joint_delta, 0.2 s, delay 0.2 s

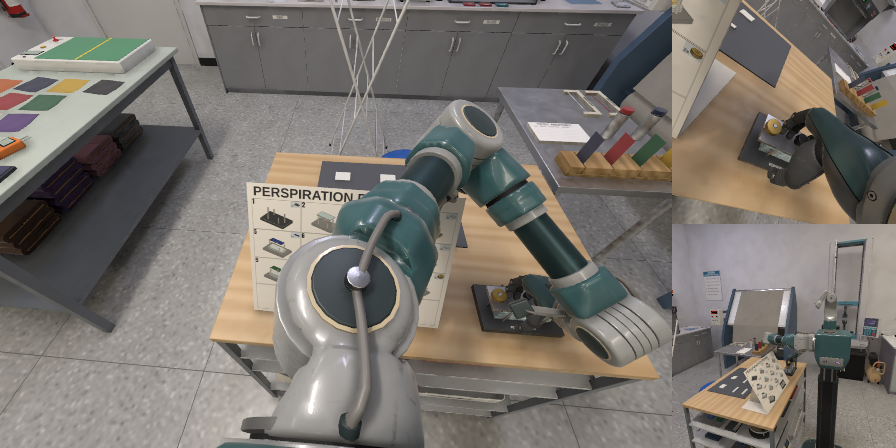R joints 101 116 104 114 131 98 41, -300 -343 78, -1 0 -100, -14 -99 0, 56, tips 15 12 124, 23 83 125, 7 82 126, -10 40 66, -22 39 60. Torso joints 722. Base. Head -86 50. Camera 53 -82 639, 5 -64 -77, -100 -7 0

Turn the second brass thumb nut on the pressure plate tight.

R508491505550505520461497t500500500i499495500m500500500r500500500l500500500 B500500500 E501500
